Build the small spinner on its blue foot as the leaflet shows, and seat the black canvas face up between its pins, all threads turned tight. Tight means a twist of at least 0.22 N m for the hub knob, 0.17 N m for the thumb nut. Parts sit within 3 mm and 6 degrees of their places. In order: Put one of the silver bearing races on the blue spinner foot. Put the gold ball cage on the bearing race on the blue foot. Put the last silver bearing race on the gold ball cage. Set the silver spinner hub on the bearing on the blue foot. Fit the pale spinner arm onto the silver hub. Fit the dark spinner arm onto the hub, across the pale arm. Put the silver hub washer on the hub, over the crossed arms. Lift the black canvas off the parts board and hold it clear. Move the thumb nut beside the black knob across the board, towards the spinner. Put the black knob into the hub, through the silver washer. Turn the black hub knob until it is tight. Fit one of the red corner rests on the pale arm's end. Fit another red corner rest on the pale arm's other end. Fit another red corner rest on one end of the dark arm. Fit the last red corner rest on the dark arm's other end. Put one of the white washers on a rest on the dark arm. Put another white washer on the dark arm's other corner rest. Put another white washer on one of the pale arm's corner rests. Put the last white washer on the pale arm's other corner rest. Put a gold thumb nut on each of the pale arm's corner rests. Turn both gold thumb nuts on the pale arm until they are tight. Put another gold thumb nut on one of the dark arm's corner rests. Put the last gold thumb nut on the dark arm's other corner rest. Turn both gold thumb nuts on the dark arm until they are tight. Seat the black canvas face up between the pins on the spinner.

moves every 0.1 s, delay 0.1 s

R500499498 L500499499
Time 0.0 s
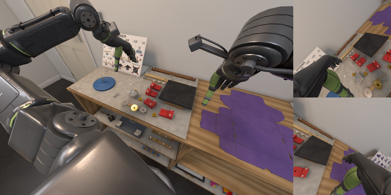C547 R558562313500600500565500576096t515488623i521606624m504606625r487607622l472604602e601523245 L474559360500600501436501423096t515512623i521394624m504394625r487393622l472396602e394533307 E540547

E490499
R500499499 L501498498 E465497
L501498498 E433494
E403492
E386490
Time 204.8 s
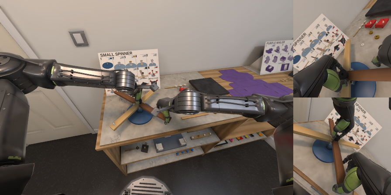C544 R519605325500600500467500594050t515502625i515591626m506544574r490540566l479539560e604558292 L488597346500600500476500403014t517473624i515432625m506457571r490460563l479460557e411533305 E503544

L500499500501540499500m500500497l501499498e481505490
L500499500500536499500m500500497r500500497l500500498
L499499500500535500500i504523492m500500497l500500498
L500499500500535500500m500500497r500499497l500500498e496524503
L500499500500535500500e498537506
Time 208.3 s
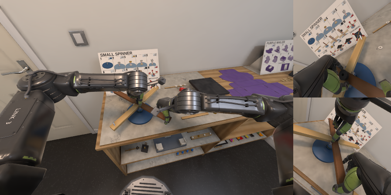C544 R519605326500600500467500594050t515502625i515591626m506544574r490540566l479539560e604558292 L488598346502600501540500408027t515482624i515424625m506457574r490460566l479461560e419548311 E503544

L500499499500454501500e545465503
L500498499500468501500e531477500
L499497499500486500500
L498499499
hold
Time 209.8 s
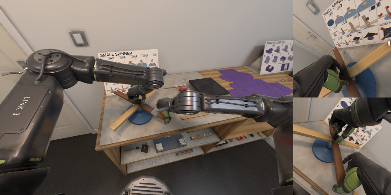C544 R519605325500600500467500594050t515502625i515591626m506544574r490540566l479539560e604558292 L488597346500600501577500437017t515476624i515432626m506457574r490460566l479461560e435534312 E503544

L499499499500538499500t500488497i502514496m500500498r500500498l500500498
L499499499500546499500t501480494i504523493m500500497r500500497
L499499499500550500500t501477493i504524492m500500497l501500497
L499499499501552500500t501477493i504524492m500500497r500500497e454507485
L499499499500551499500m500500497r500500497l501499497
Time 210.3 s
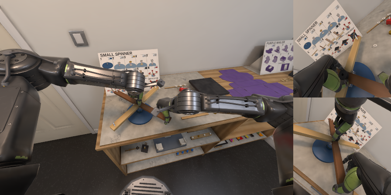C544 R519605325500600500467500594050t515502625i515591626m506544574r490540566l479539560e604558292 L488598346500600500510500400014t516474624i516434625m507457571r490460563l479461557e419532308 E503544

L499499498500548499500m500500497
L499499499500545499500m500500497r500500497l500500498e473508486
L499499499500541500500m500500497l500500498
L499499499500538500500m500500497r500499497l500500498
L499499499500537499500
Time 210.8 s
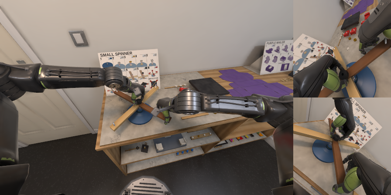C544 R519605325500600500467500594050t515502625i515591626m506544574r490540566l479539560e604558292 L488597346500600501431500427014t516474624i517433626m507457566r490460559l479461554e401536300 E503544

L499499499499536499500i502525491m500499498l500499498
L500499499499536500500e502533507
L500499499500538500500t502478493m500499498r499499499e509541511
L499499500499542500500
L499499499499547500500m500499499r499499499l500499499
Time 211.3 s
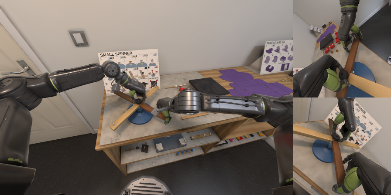C544 R519604325500600500467500594050t515502625i515591626m506544574r490540566l479539560e604558292 L488597346500600501401500489014t517474624i515433625m507456563r490458557l479460552e401550302 E503544

L499499499500547500500
L499499499500542500500
L499499499499526500500
Lt499478493r500499500
L499499498500502501500
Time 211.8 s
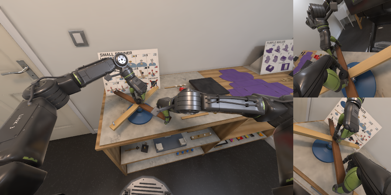C544 R519604325500600500467500594050t515502625i515591626m506544574r490540566l479539560e604558292 L487597346501600500415501553015t517474624i515433625m507455562r490458556l478459551e416556310 E503544

hold
L499499499t500482495i503520494
L499499500500499500500t500493498i501508498
L499499499500498500500t501501500i500499500
L499499499500492500500t501503500i500497500
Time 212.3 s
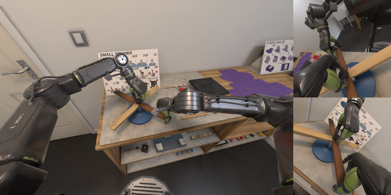C544 R519604325500600500467500594050t515502625i515591626m506544574r490540566l479539560e604558292 L487597346500600500415500553016t515474624i515432626m507455563r490457556l478459551e416556310 E503544

L499499499500484500500t501505500i500496500
L499499499501472500500t500508500i500493500m500501505r500500503l501502502e475493489
L500498499501461500500t499505500i500494499m500501506r500502506l500502505
L500498499500456500500i500497500m500500506r500501504l500501504e471487484
L500498498500456500500m500500506r500503504l500500503e478470485
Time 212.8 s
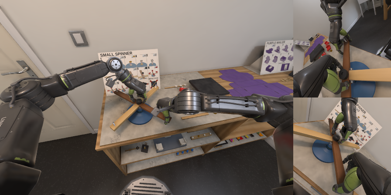C544 R519605325500600500467500594050t515502625i515591626m506544574r490540566l479539560e604558292 L487598346500600501400500507027t516482624i515424625m507456568r490458560l478461554e407554306 E503544

L500498499500458499500m500501505r500502504e486455486
L500499499500461499500m500501504r500501504l501500502
L501498499500464499500r500500502
L501499499500464500500r500499502l500500502e507475498
L500499499500464500500l500500502
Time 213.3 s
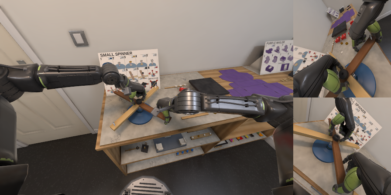C543 R519604326500600500467500594050t515502625i515591626m506544574r490540566l479539560e604558292 L487597346500600501422500438026t515482624i514424626m507457574r490460565l479460557e400537300 E503544

L500499499500463500500e514484504
L500499499500462500500
L501499499500456500500l501500501e528488512
L501498500500449499500
L501498500500445500500e547491517
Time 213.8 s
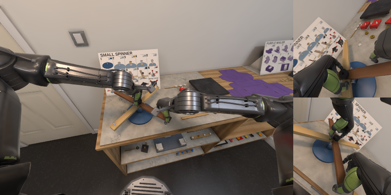C543 R519605326500600500467500594050t515502625i515591626m506544574r490540566l479539560e604558292 L487598346501600500486501401026t515482624i514424626m507457574r490460566l479461559e410528302 E503544

L501499499500443500500
L501499499500447501500e549499513
L500500498499453501500
L500499497499469500500
L500500498500487500500
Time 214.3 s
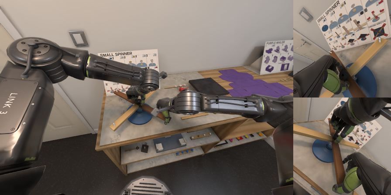C544 R519605325500600500467500594050t515502625i515591626m506544574r490540566l479539560e604558292 L487598346500600501572500431026t515482624i515424626m507457574r490460566l479461559e433527310 E503544

hold
hold
hold
L499499499
L499499499500501500500t500496501i501506500
L500499499500504500500
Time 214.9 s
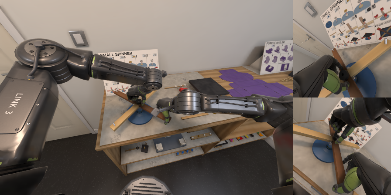C544 R519605325500600500467500594050t515502625i515591626m506544574r490540566l479539560e604558292 L487598346500600501576500434026t515482624i515424626m507457574r490460566l479461559e436528310 E503544

L500498499500505499500t500495500i500506500
L500498498500504499500t500494500i500506500
L500499499500505500500t500494500i500506500
L499499499500510500500t499498499i500504499
L499499499500519500500t500490497i501513496m500500499r500500498l500500499e486496496
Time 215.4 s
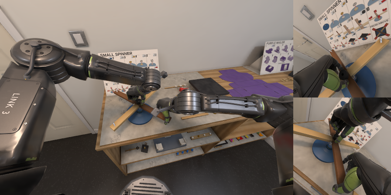C544 R519605325500600500467500594050t515502625i515591626m506544574r490540566l479539560e604558292 L488598346501600501569500427017t515476625i515431626m507457574r490460566l479461559e435527310 E503544

L499500499500532500500t501480494i503521493m500500497r500500497l500500497
L499499499500543500500t501475492i504525491
L499499499500551499500i504523492m500500497r500500497l501500497e455503487
L499499499500553499500i504524492m500500497r500500497
L499499498500551500500m500500497l501499498
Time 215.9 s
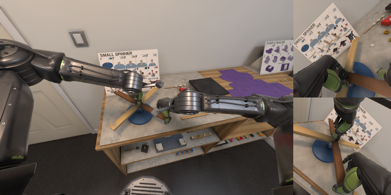C544 R519605325500600500467500594050t515502625i515591626m506544574r490540566l479539560e604558292 L488598346501600500502500400015t515475624i515433625m507457570r490460563l479460556e418527306 E503544

L499499499500547500500m500500497r500500497l500500498e468505485
L499499499500542499500
L499499499500536499500t501477493m500500497r500499497l500500498
L499499499500534499500e489511497
L499499499500533499500m500500497r500499498l500499498
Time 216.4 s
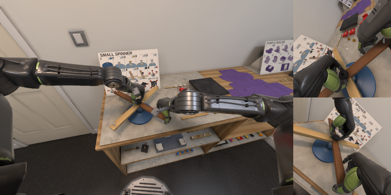C544 R519604325500600500467500594050t515502625i515591626m506544574r490540566l479539560e604558292 L488598346500600500430500429015t516474624i515432625m507456566r490459559l479460553e403531299 E503544

L500499499500532500500e494530505
L500499499500533500500m500499498r500499498l500499499e498543509
L500499499499535500500t501481494i504521493l500499499e505546511
L499499499499542500500t500488497i502514496m500499499e515548515
L499499499500548500500t500491498i502512497r499499499
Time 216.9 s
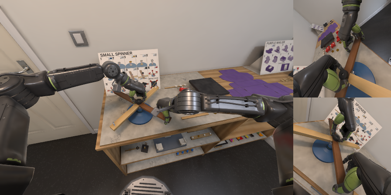C544 R519604325500600500467500594050t515502625i515591626m506544574r490540566l479539560e604558292 L488597346500600500401500485015t515474624i515432625m507456563r490458556l478458551e401547302 E503544

L500499499500549500500
L500499499501545500500t500490498i502515497
L500499499500529500500i502514497r500499500
L499499499500511500500t500490498i502513497
Li502512497
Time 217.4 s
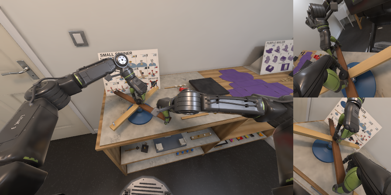C544 R519605325500600500467500594050t515502625i515591626m506544574r490540566l479539560e604558292 L488598346501600500416501554017t515475624i515433626m507455562r490457556l478458551e416557310 E503544

hold
L499499499t501490498i502511497
Lt500496499i500504499
L499499499500498500500t500501500i500499500
L499499499500493500500t500503500i500497500
L499499499500486500500t500505500i500496500e489497496
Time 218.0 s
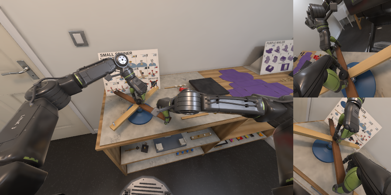C544 R519605325500600500467500594050t515502625i515591626m506544574r490540566l479539560e604558292 L488598346501600500415501553018t515476624i514431626m507455562r490457556l478458551e416557310 E503544

L499499499501474500500t500507500i500493500m500501505r500500503l500501501
L499499499501464500500t500504500i500495500m500502507r500502506l501502505
L499499499500459500500m500502508r500501504l500501504e471492485
L500498499500456500500m499500506r500502505l500501503e475480485
L501498498500456500500i500501500m499499504r500501504l501502503
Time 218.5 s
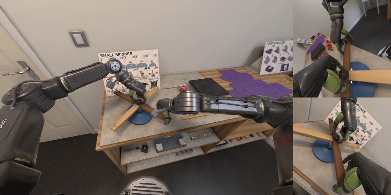C544 R519605325500600500467500594050t515502625i515591626m506544574r490540566l479539560e604558292 L487598346500600500400500503026t515482624i515424626m507457569r490458561l478460555e404555304 E503544

L501498498500459499500m500499503r500502503l501502503
L501499499500461499500r500500502e496480495
L500499500500462500500m500500501r500500502l500500501
L500499499500463500500l500499501e508484503
L501499499500461500500
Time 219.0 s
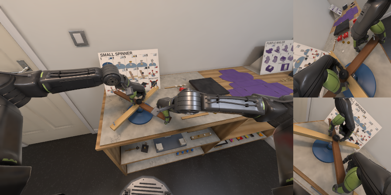C543 R519604326500600500467500594050t515502625i515591626m506544574r490540566l479539560e604558292 L487597346500600501426500433027t515482624i515425626m507457574r490460565l479462558e399543300 E503544

L501499499500457500500l500499501
L501499499500452500500e531491516
L500498500500449500500
L500498500500448500500
L500499499500447500500e549497517
